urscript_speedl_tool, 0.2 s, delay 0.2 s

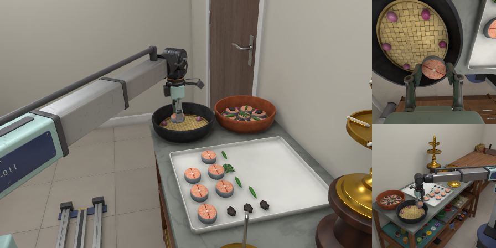R -50 545 1055, 0 100 0, 22 0 -98, 54. Base. Camera 647, -2 48 88, 100 3 0

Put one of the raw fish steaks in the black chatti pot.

speedl(in_tool([0.000, -0.001, 0.126, 0.00, 0.00, 0.00]), a=5)
rq_move(119)
set_base([0.000, 0.000, 0.00])
